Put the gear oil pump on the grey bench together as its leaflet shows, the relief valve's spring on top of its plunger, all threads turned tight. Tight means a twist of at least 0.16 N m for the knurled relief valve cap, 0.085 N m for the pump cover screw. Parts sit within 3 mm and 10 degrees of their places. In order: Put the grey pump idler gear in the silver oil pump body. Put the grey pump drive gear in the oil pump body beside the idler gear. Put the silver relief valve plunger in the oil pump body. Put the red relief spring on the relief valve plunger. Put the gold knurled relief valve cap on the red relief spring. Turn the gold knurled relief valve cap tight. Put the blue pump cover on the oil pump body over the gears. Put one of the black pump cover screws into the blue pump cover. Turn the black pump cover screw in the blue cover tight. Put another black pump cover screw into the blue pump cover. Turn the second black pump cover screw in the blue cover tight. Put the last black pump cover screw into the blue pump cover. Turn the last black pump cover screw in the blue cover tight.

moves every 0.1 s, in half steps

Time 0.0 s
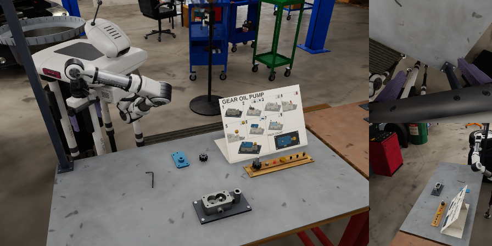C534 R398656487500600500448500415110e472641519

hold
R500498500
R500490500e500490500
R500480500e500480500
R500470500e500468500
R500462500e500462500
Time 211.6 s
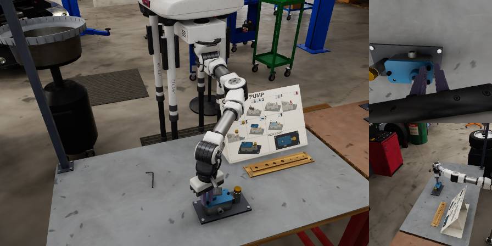C534 R515701420501600500422501438017e550632502

R500500500498380499500
R500500500498380501500
R500500500500380500500
R502500499500378500500
R500500500499378498500
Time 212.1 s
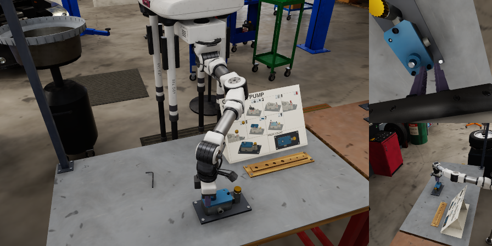C534 R515701420500600500515500401017e550631502

R500500500499378498500
R498500501499380498500
R500500500499380498500
R498500501499380498500
R500500500498378499500
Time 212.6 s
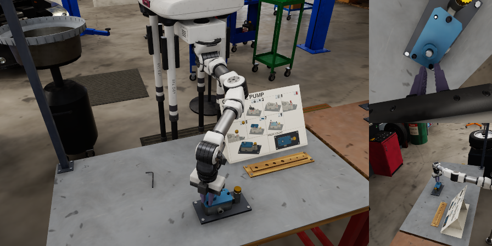C534 R515701420500600501593500462017e549630502

R500500500498378499500
R502500499499378498500
R500500500499378498500
R500500500499380498500e494484500
R500500500499380498500
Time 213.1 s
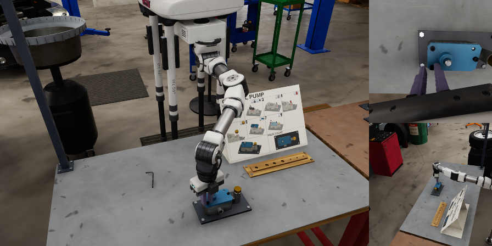C534 R515701420500600500579500561017e549628502

R500498500499380498500
R501500502499378498500
R500500500498378499500
R500500500498378499500
R500500500499380498500
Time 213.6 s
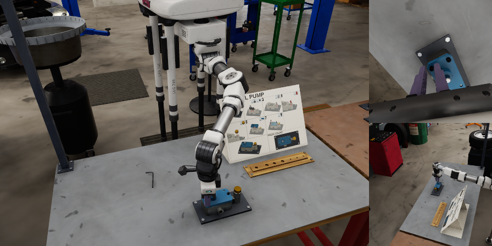C534 R515701420500600500487500599017e548626502

R502500501500380500500
R503504503500396500500
R503508503500422500500
R501510504499454498500
hold
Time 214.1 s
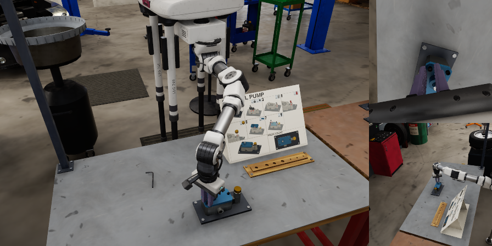C534 R515702421500600500427500568017e548624502

R500502500500496500500
hold
hold
R500500500500500500483
hold
hold
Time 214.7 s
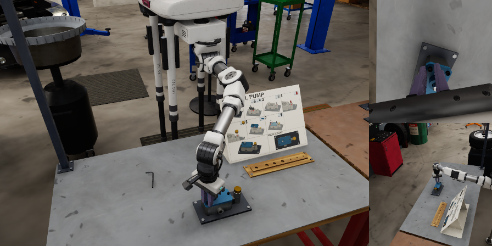C534 R515702420500600500426500568014e548625502

hold
hold
hold
R498500501500512500500
R498500501500554500500
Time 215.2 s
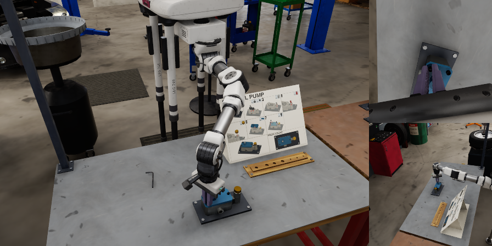C534 R516702420500600500430500572009e548625502

R498500501501598502500
R498500501502624501500
R498500501502628501500
R498500501501630502500
R498500501501630504500
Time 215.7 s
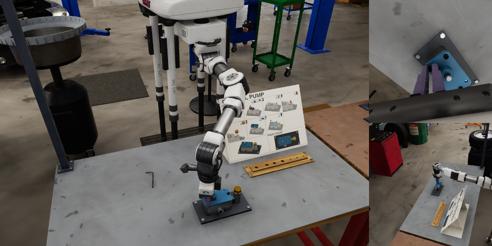C534 R516702420501600500528500596009e549627502

R498500501501630504500
R498500501502628501500
R498500501501628502500
R498500501501628502500
R498500501501630502500
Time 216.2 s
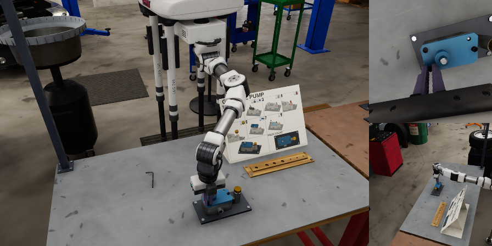C534 R516702420500600500598500518009e550629503

R498500501502630501500
R498500501502628501500
R498500501503628503500
R498500501501628504500
R499500502501630504500
